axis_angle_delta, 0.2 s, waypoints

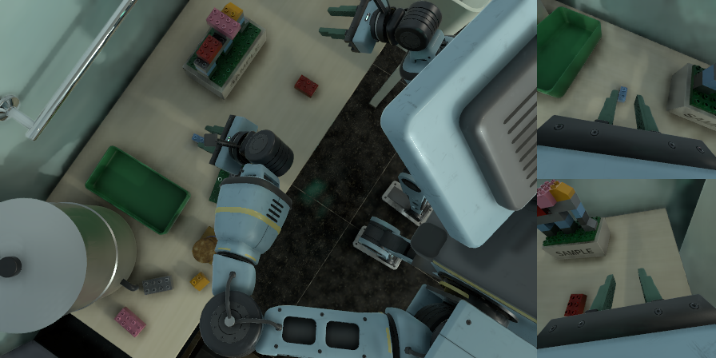R 549 -187 81, 80 15 -58, 18 -98 0, 41. L 628 181 69, 70 14 -70, 19 -98 0, 30. Base. Camera 409 249 1014, 6 -7 -100, -83 -56 -1

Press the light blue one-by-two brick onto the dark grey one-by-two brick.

right position: 0.0 0.0 0.0
left position: 2.0 0.7 -1.4; rotation: -0.34 0.73 -0.59 1.6
